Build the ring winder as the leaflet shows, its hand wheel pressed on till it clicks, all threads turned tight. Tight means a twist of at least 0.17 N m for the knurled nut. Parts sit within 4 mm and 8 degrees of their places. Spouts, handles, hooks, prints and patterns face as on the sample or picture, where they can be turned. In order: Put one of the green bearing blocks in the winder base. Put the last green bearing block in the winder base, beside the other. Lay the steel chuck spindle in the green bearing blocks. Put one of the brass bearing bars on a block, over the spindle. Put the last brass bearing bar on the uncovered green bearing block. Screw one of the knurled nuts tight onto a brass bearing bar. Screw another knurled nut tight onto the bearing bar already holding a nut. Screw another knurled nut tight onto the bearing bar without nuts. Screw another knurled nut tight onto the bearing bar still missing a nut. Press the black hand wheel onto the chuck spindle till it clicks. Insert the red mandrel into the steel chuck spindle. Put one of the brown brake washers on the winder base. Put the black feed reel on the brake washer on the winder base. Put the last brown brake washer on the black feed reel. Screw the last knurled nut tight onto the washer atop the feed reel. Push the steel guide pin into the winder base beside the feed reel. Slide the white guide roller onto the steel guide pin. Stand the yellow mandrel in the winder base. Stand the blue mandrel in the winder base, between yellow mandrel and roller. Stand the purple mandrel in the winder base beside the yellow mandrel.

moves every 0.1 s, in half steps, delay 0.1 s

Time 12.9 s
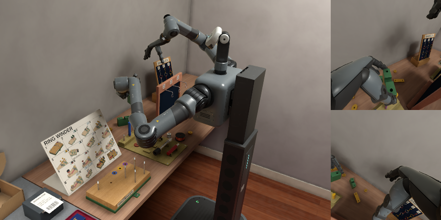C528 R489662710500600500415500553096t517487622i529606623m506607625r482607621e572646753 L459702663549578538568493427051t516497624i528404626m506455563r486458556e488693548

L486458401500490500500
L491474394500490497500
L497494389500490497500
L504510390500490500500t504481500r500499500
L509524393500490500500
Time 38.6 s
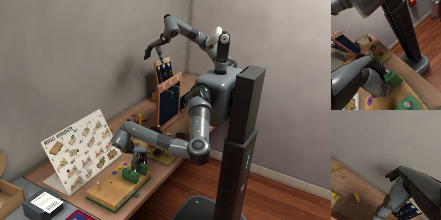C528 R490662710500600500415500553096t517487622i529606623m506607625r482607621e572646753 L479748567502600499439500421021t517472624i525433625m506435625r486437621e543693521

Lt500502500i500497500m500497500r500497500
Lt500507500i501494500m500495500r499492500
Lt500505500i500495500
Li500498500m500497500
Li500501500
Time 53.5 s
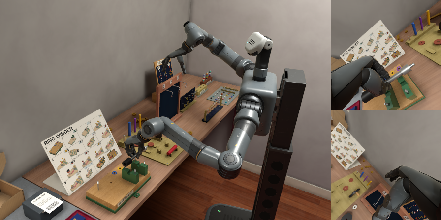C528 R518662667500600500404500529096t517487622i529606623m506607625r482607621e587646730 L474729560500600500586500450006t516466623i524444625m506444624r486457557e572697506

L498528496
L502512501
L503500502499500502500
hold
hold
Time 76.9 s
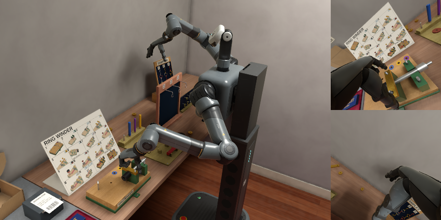C528 R493662719500600500414500551096t517487622i529606623m506607625r482607621e575646763 L468739550498600500591502460062t517507624i528400625m506456574r487460566e577711546

L500476500
L500488500
L500496500
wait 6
Lm500500501
Lt500502500i500498500m500499512
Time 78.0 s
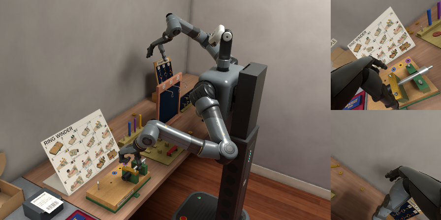C528 R493662719500600500414500551096t517487622i529606623m506607625r482607621e575646763 L468734550498600500591501459062t517507624i528400625m506456575r487460567e576709545

Lt500504499i500496499m500485534
Lt500505498i501495498m500462545
Li500496499m500442536
Lm500456516
Lm500473502
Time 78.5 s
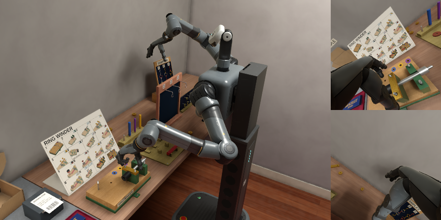C528 R493662719500600500414500551096t517487622i529606623m506607625r482607621e575646763 L468734550498600500591501459092t517512622i529396624m506412625r487460567e576709545

Lm500488498
Lm500493499
hold
hold
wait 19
L500488500
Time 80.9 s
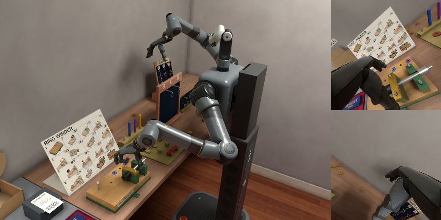C528 R493662719500600500414500551096t517487622i529606623m506607625r482607621e575646763 L468734550498600500591501459096t517512622i529394623m506393624r487460567e576709545

L498474503500498500500t500490502i499507501m500503500
L485460519500492500500t500484502i499512501m500509500
L469452540500488500500t500482502i499515501m500513501
L454454560500486500500t500486500i499512500m500513500
L443460574500484500500t500487500i499512500m500512500
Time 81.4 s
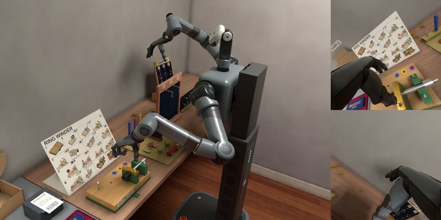C528 R493662718500600500414500551096t517487622i529606623m506607625r482607621e575646763 L462723558498600500594501467070t517494624i528410625m506406625r487460567e568708541

L439464579500484500500t500486500i499512500m500512500
L436466582502484501500t500491500i499512500m500512500
L438466581502484501500t500495500i500505500m500512500
L438466581500484500500t500498500i500505500m500507500
L438466581500484500500t500498500i500503500m500505500
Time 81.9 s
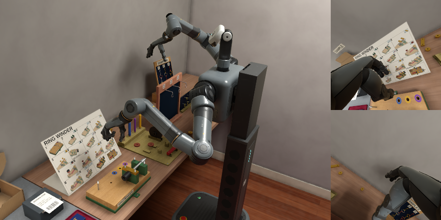C528 R493662719500600500414500551096t517487622i529606623m506607625r482607621e575646763 L447714578499600500598501481043t517482624i526423625m506422625r487460567e548705537

L438468581502484501500t500499500i500502500m500501500
L438468581502484501500t501492499i500505499m500505499r500500498
L439466582502486501500t500499500i500501500m500501500r500499500
L441466580502486501500t500492499i500505500m500505499r500500499
L439468582502486501500t499503500i500499500m500500501r500500501
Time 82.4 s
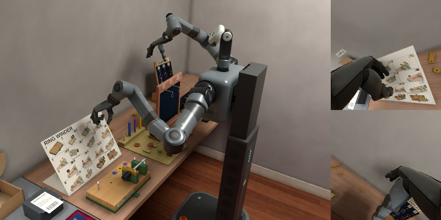C528 R493662719500600500414500551096t517487622i529606623m506607625r482607621e575646763 L430705601499600500600501496034t517477623i526428624m506427624r487460566e518693539

L441468580502486501500t500503500
L440468578502484501500i500497500m500498500
L440468578503484500500
L438468581503486500500
L440480588502486501500
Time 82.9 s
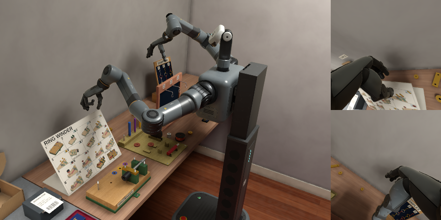C528 R493662719500600500414500551096t517487622i529606623m506607625r482607621e575646763 L413696621499600500599501511037t517480623i526427624m506427624r487460567e494679553

L444498593500484500500
L460530588500482500500
L479562577502480501500
L495588559502482501500
L506598545500484500500
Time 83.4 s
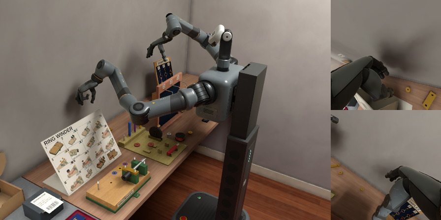C528 R493662719500600500414500551096t517487622i529606623m506607625r482607621e575646763 L402703643500600500596500529037t517480623i526427625m506426624r487460567e478683579

L511602539500486500500
L511602539500486500500
L509600540500484500500e506536535
L511600539500484500500e506534538
L510600536502484501500e509536540
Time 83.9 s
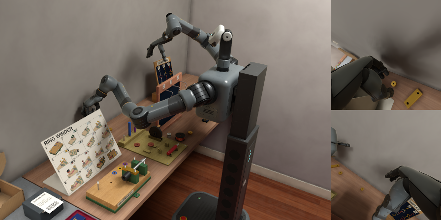C528 R493662719500600500414500551096t517487622i529606623m506607625r482607621e575646763 L404731654500600499590500543037t517480623i526427625m506426624r487460567e479694590

L509598535502486501500
L510592533500486500500
L510580530500488500500
L506558522500492500500
L503534512500494500500
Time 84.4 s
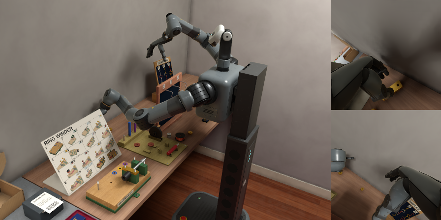C528 R493662719500600500414500551096t517487622i529606623m506607625r482607621e575646763 L406755663500600500584500554037t517480623i526427625m506426624r487460567e482704603

L502514507
L502504501
hold
hold
L500506500
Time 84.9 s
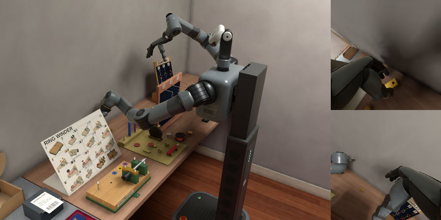C528 R493662719500600500414500551096t517487622i529606623m506607625r482607621e575646763 L406758664500600500583500556037t517480623i526427625m506426624r487460567e483705606

L500514500
L501520498
L500520497
L498518499
L500514500
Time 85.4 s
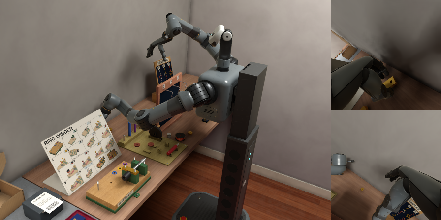C528 R493662719500600500414500551096t517487622i529606623m506607625r482607621e575646763 L406763664500600500583500556037t517480623i526427625m506426624r487460567e484706607

L500508500
hold
L502502501
hold
Lt500497500i500502500m500502500
Lt500495500i500504500m500504500
Lm500504500
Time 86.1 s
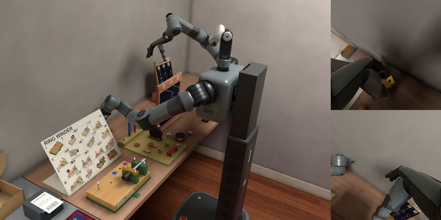C528 R493662719500600500414500551096t517487622i529606623m506607625r482607621e575646763 L406764664500600500583500556037t517480623i526426625m506427624r487460567e484707607

Lt500496500i500505500m500504500
Lt500497500i500505500m500504500
Lt500497500i500505500m500504500
Lt500497500i500505500m500504500
Lt500502500i499505500m500504500
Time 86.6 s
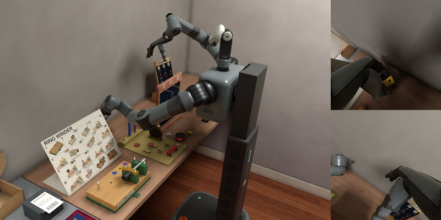C528 R493662719500600500414500551096t517487622i529606623m506607625r482607621e575646763 L406764664500600500583500556025t517474623i525432625m506433624r487460567e484707607

Li499506500m500504500
Li499506500m500499500
Li499507499
Li499507499
Lt500492499i500505499m500504499
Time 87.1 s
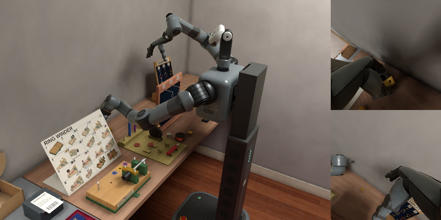C528 R493662719500600500414500551096t517487622i529606623m506607625r482607621e575646763 L406764664500600500583500556023t517476623i525438625m506435624r487460567e484707607

Lt502478494i499509496m500511496r500500498
Lt504466488i499515494m500516494r500500497
Lt504466486i499518492m500514493
Lt504466486i498520492m500515493r500500497
Lr500500497
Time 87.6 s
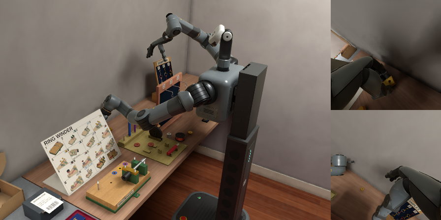C528 R493662719500600500414500551096t517487622i529606623m506607625r482607621e575646763 L406764664500600500583500556018t516473623i525439625m506438624r487460564e484707607

Lt505467487
Lr500500497
hold
L500500500
L500490500r500499498
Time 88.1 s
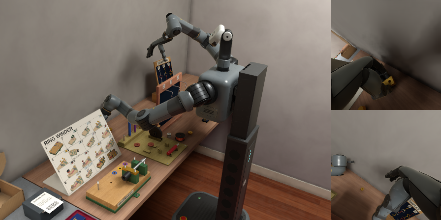C528 R493662719500600500414500551096t517487622i529606623m506607625r482607621e575646763 L406764664500600500583500556018t516473623i525439625m506438623r487460560e484707607

L503476500500502500500
L512456501502506501500
L525442504502514501500r500499499
L533446503500524500500
L538458504498532499500
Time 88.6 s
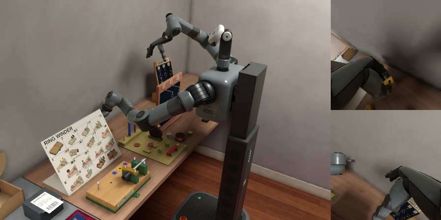C528 R493662719500600500414500551096t517487622i529606623m506607625r482607621e575646763 L409756665499600501586500551018t516473623i525439625m506438624r487459558e484706602

L544462506500536500500
L549460508500536500500
L555454510500536500500e501486453
L560452511501534498500e500482454
L561452509500534497500
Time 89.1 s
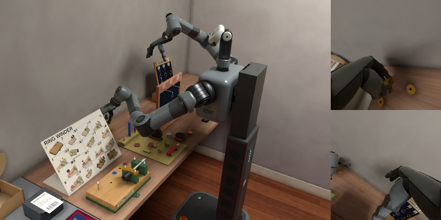C528 R493662719500600500414500551096t517487622i529606623m506607625r482607621e575646763 L422745667499600500598501521018t516473623i525439625m506438624r487458557e484704588

L559452508498536499500
L558454504500536500500
L552458498501536498500
L550466488500536497500
L547472478500536500500
